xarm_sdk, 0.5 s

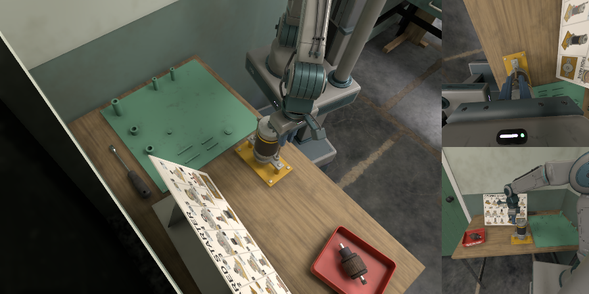R 335 372 183, 0 0 -100, 100 7 0, 14. Camera 701 711 910, -24 -46 -86, -90 44 1
arm.set_servo_cartesian([335.0, 372.1, 183.0, 179.9, 0.1, 94.0])
arm.set_gripper_position(108)

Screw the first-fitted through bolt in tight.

arm.set_servo_cartesian([332.4, 370.6, 182.5, 179.8, 0.2, 123.6])
arm.set_gripper_position(0)
